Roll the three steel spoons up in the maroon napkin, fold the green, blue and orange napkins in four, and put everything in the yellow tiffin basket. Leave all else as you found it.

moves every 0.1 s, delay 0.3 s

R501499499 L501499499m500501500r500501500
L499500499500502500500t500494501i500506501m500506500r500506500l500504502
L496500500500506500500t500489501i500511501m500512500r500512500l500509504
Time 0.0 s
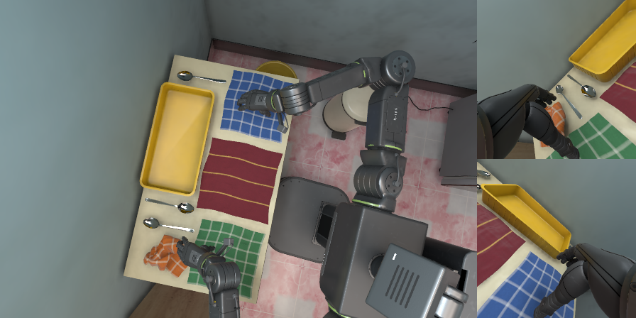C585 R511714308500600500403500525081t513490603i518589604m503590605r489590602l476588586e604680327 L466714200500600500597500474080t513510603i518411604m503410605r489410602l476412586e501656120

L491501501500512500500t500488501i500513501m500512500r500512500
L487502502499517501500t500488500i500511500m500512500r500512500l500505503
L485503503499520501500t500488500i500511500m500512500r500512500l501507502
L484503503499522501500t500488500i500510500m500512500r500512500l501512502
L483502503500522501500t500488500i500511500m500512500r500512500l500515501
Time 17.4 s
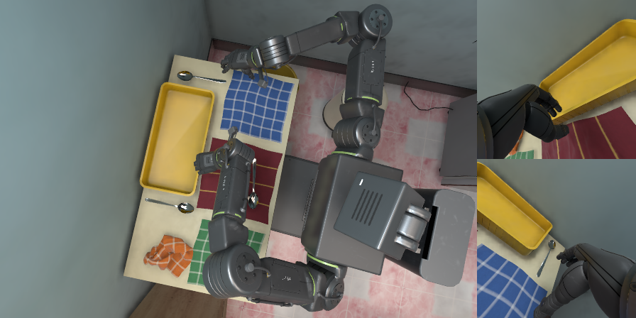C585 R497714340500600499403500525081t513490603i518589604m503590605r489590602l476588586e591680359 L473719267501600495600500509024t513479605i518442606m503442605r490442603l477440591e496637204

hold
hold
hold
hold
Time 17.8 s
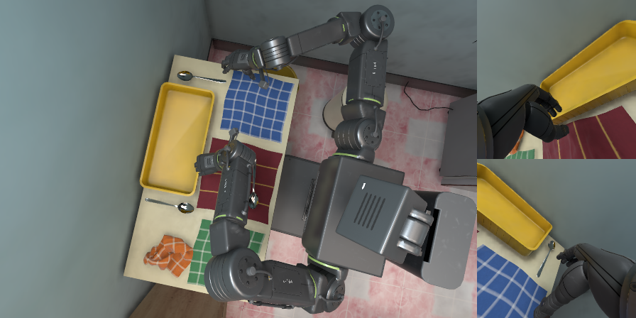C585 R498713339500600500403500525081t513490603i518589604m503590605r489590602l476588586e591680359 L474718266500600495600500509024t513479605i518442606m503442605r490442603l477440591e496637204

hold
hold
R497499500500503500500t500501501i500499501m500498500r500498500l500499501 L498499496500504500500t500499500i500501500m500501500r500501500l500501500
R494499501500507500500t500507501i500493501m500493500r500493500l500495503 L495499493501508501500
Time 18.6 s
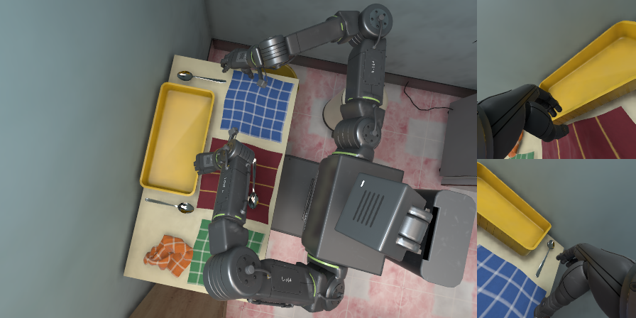C585 R497714340500600500404500528081t513492604i518585605m503587605r490587602l476586587e590680359 L473718266500600495600500506023t513479605i518443606m503443605r490442603l477441591e496637203

R482499504500519501500t500512500i500490500m500488500r500488500l500487501 L486498481502523502500e485511456
R482499504500519501500t500512500i500489500m500488500r500488500l500487500 L486498481502523502500
R482499504500518501500t500510500i500488500m500490500r500493500l500489500 L486498482502523502500
R483499504500518501500t500503500i500495500m500495500r500495500l500495500 L486498482502522502500
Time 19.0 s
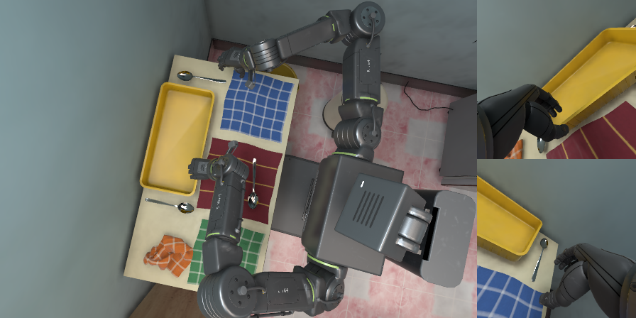C585 R491714341500600498410501545052t513508605i518574606m503571605r490571602l477574592e583678359 L469718261497600497599502484022t513478605i518443606m503443605r490443603l477441591e493637192

R483500504499518501500t500503500i500494500m500497500r500497500l500497500e474487496 L486498482503522501500
R483500503499518501500t500503499i500497499e474485495 L485498482503522501500
R483500503500518501500t501512497i500493498m500496499e474478493 L485498482503522501500
R483500503500519501500t500503500i500498500m500499500r500499500e473477491 L485499482503523501500e499516463
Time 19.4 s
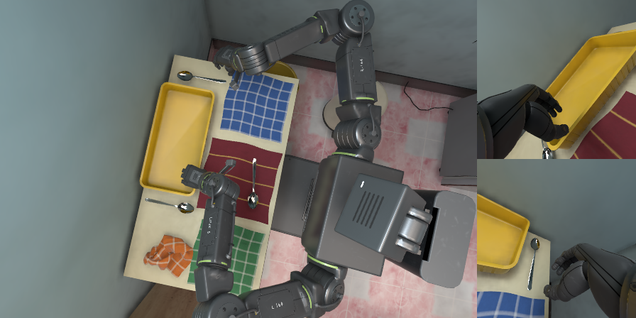C585 R485714343499600498422500562027t513520605i518560606m503558605r490560602l477560592e575675359 L464717256494600500591505459022t513478605i518443606m503443605r490443603l477441591e490640178

R484500503500519501500t501507498i500496499m500498499e473475490 L485500482503523500500e498522462
R484500503500519501500t499495501i500502501m500501500e473476488 L484500482503523500500e497527463
R484501503500518501500e473477487 L484500481503522500500e497528466
R485501504500518501500e473479486 L484501481503522500500e499525471
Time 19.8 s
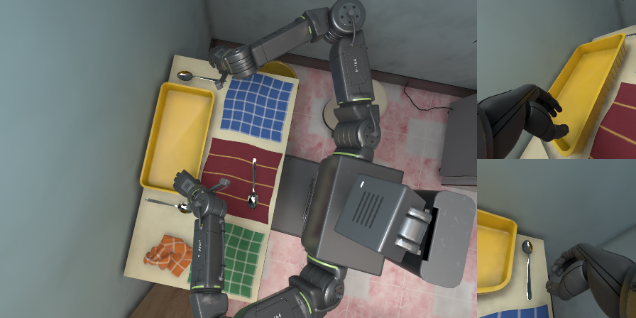C585 R479714344497600497436501577016t513527603i518555604m503555605r490558602l477559592e566669357 L459717251494600504578507438022t513478605i518443606m503443605r490443603l477441591e489644165

R485502504500518502500e473480485 L484501482503522500500
R486503503500519502500e471482483 L483501483503522500500
R486504502500519502500e472484483 L483501483503523500500
R486505502500519501500e472487482 L483502483503523500500
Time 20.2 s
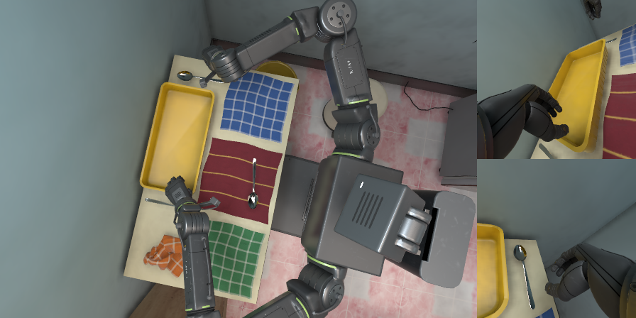C585 R474715345496600497454501589021t512523604i518556605m503556605r490557602l477559592e558662353 L454717245496600509560509421022t513478605i518443606m503443605r490443603l477441591e489652154

R487506502500518501500e472489481 L483503482503523499500
R487507502500518501500e473491481 L483503482503523499500
R488507502500518502500e473493481 L484504483503523498500
R488509502500518502500e472495480 L484505483503523498500
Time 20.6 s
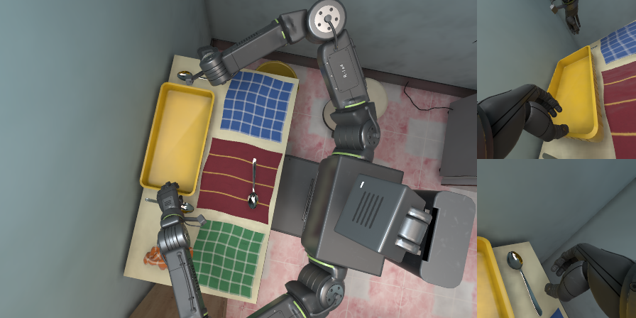C585 R469716347494600498473500596022t512522604i518557605m503556605r490557602l477559592e550657348 L448718240499599512539511409022t513478605i518443606m503443605r490443603l477441591e488661147

R488511502501518502500e472499480 L484507484503523498500
R488515502501518502500e471503480 L484510484503523498500
R489522501501517501500e472510482 L484517484503522498500
R491529501500516501500e473517485 L485526485502521498500
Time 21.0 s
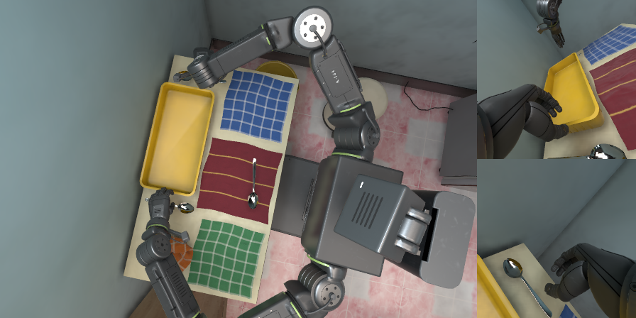C585 R464719347492600499494500600022t512522604i518557605m503556605r490557602l477559592e541654342 L442719234505599515515514402022t513478605i518443606m503443605r490443603l477441591e486672146

R494534501500511501500e478520489 L489534489501515499500
R497534501 L494537494501510500500
R500528500 L499534497500504500500
R501522500 L501527499
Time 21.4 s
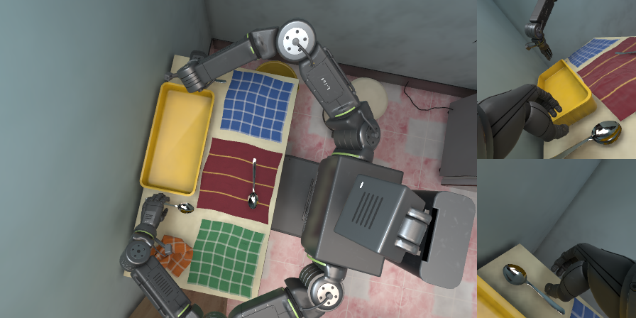C585 R460725348491600501513500599022t512522604i518557605m503556605r490557602l477559592e532656336 L437724229512598516491517402022t513478605i518443606m503443605r490443603l477441591e483680151

R501513499 L501516500
hold
L501502500
hold
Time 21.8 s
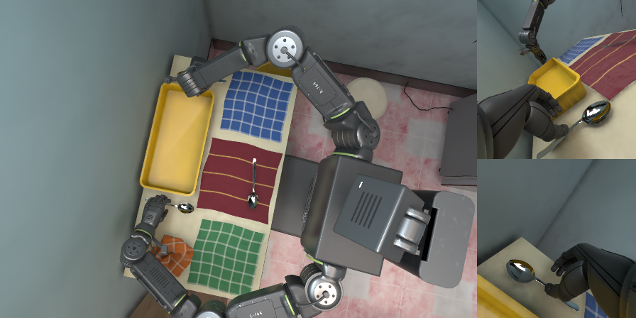C585 R459735348490599502519500598022t512522604i518557605m503556605r490557602l477559592e529661335 L435736227514598515483518403022t513478605i518443606m503443605r490443603l477441591e482686155

hold
hold
hold
R502498500
hold
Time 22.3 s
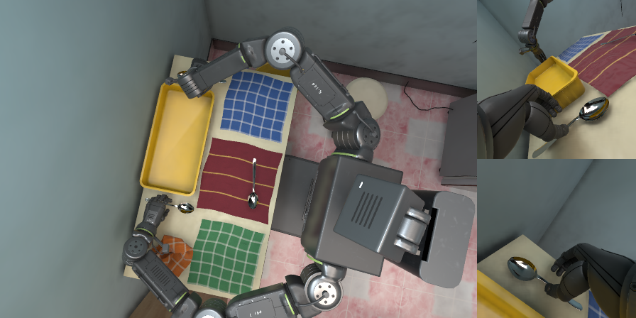C585 R459737348490599502518500598022t512522604i518557605m503556605r490557602l477559592e528662335 L435738228514598515483517403022t513478605i518443606m503443605r490443603l477441591e481687155

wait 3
R501504500501501500500 L501504500499500500500
R501509500502500500500 L501509500498500501500
R502513501503500499500 L501513500497500501500
R502514501503500499500 L501514500497500501500
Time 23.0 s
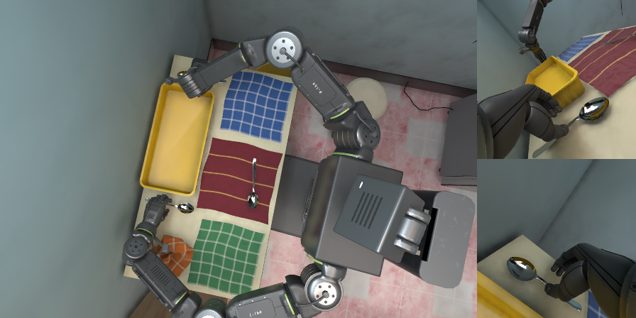C585 R460737348490599502518500598022t512522604i518557605m503556605r490557602l477559592e528662335 L435738228514598515483517403022t513478605i518443606m503443605r490443603l477441591e481687155

R502515501503500500500 L501514500497500501500
R501514501503500500500 L502513500
R501510501 L502509500498500500500
hold
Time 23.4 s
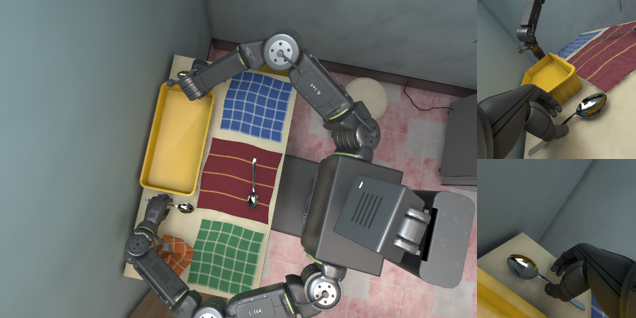C585 R460741349491599504519497598022t512522604i518557605m503556605r490557602l477559592e527664334 L435741228513598513483515403022t513478605i518443606m503443605r490443603l477441591e481688156

L501501500
hold
hold
hold
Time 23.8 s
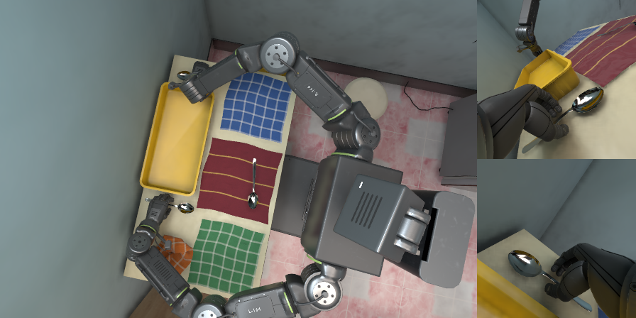C585 R460744349491599507519495598022t512522604i518557605m503556605r490557602l477559592e526666334 L435745228513599510483512402022t513478605i518443606m503443605r490443603l477441591e481690157

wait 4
Rt500504500i500495500m500496500r500495500l500495500 Lt500494500i500506500m500505500r500506500l500505500
hold
Rt500504500i500494500m500496500r500495500l500495500 Lt500494500i500506500m500506500r500506500l500505500
Rt500504500i500494500m500496500r500495500l500495500 Lt500494500i500506500m500506500r500506500l500505500
Ri500494500m500496500r500495500l500495500 Lt500495500i500506500m500506500r500506500l500504500
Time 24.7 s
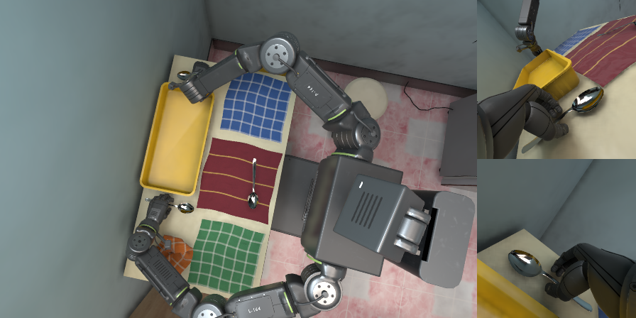C585 R460744349491599507519495598018t512524604i518554606m503554605r490554602l477556592e526666334 L435745228513599510483512402017t513476605i518446606m503446606r490446603l477443591e481690158

Rt500503500i500494499m500496500r500494500l500495500 Lt500494500i500506500m500506500r500506499l500504500
Rt500504500i500494499m500495500r500494500l500495500 Lt500494499i500506499m500506499r500506499l500504500
Rm500495500r500495500l500495500 Lt500495498i499503498m500501499r500506500l500508500
Rt500499500i500501500m500495500r500500499 Lt500494497i499503498
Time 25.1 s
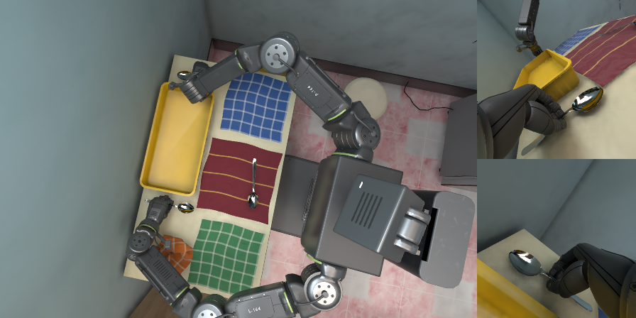C585 R460744349491599507519495598007t513528604i518547606m503549605r490548602l476550592e526666334 L435745228513599510483512402004t513469605i518453606m503453606r490453603l477449591e481690158

Rt500503499i500499500m500501500r500498499l501496500 Lt500493498i499504499m500501499l501505500
Rt501507498i500497499m500501499 Lr500503499l501504500
Rr500499500 Li500504499
Rm500499500l500498500 Lm500501500
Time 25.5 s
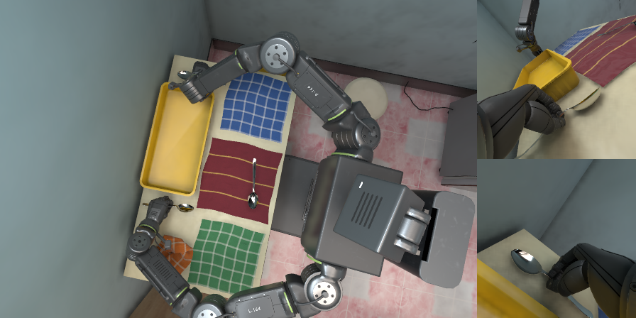C585 R460744349491599507519495598004t513528605i518545605m503545606r489544602l476545592e526666334 L435745228513599510483512402000t513465604i517456605m503455605r490459603l476457592e481690158

Rt500505499i499496499m500499500r500499500l500499500 Lr500501500
hold
Rr500498499
Ri500496499m500499500l500499500
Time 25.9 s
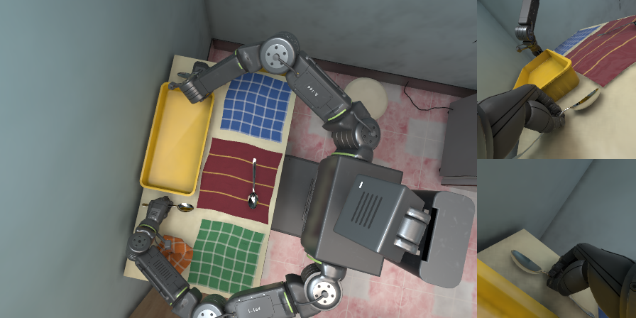C585 R460745349491599507519495598001t513531604i518544605m503546605r489544602l477542592e526666334 L435745228513599510483512402000t513465604i518456605m503457605r490461602l477460592e481690158

hold
Rm500499500
R502494500t499504499 L502494500e499495502
R502488499m500499500 L502489499e499491501
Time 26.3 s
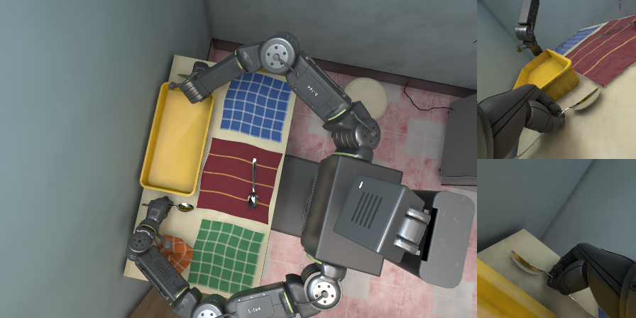C585 R460744349491599507519495598000t513532604i517544606m503545605r489542602l477541592e526666334 L435745228513599510483512402000t513465604i518456605m503457605r490461602l477460592e481690158

R503484499 L502484499e500490499
R503482499i500496499 L502482498
R502482500 L502482498
R502481500 L502482498
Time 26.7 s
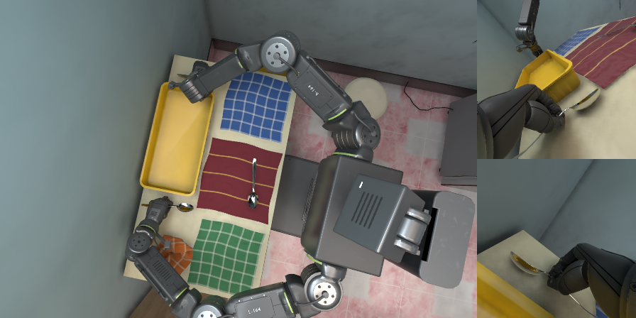C585 R460743349491599507519495598000t512532604i518543606m503544605r489542601l477540592e526665334 L435744228513599510483512402000t513465604i518456605m503457605r490462602l477460592e481688157

R502482500 L502482498
R502483499t500506499m500499500 L502482498
R502487499 L502487498
hold
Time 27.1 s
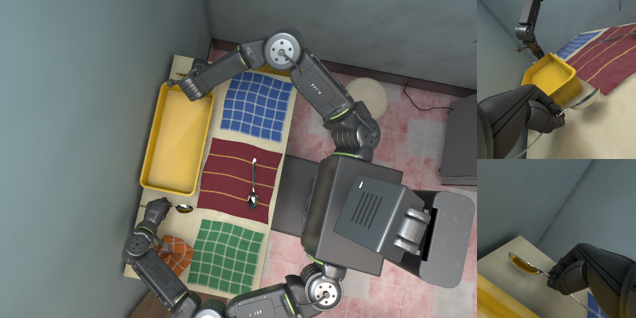C585 R460737349491599507519495598000t512531604i518542606m503544605r489542601l477540592e528662334 L436737227513599510483512402000t513465604i518456605m503457605r490462602l477460592e481686156

hold
hold
Rt501506498i499496499r500500501
hold
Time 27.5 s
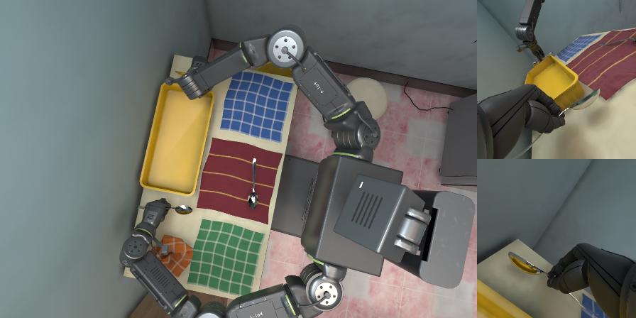C585 R461733349491599507519495598000t512532605i518542606m503543605r489542601l477540592e529660335 L436734227513599510483512402000t513465604i518456605m503457605r490462602l477460592e482684155

R502495499 L501495499
R503488498501498500500r501498499 L502487498500498500500
R505478496502496500500e505483497 L504477496500495500500
R507468493504492500500e509474496 L506468493501492500500
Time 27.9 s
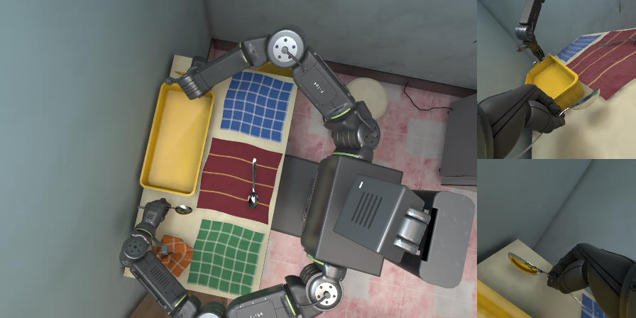C585 R461733349491599507519495598000t512532605i517542605m503543605r489543603l477540592e529660335 L436734227513599510483512402000t513465604i518456605m503457605r490462602l477460592e482684155

R509464489505489499500e512471496 L507466490502488500500
R509467484505486499500e513474497 L507471487503485500500
R509474480505484499500 L507478485503484500500
R508481477505483500500 L507485484504483500500
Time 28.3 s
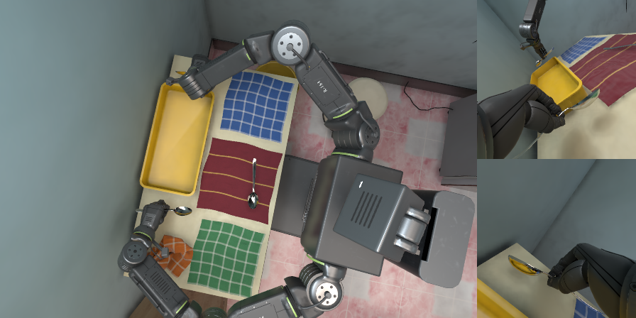C585 R462728348491599508515493599000t513533605i517542605m503543605r490541602l477540592e531655335 L436728226512599511487512402000t513465604i518456605m503457605r490462602l477460592e483681152

R507486476505483500500 L507489484504483501500
R507490475505483500500 L507492484505482501500
R507493474505483500500 L507494483505482501500e520494473
R506494474504482500500 L507496483505483501500e521495474
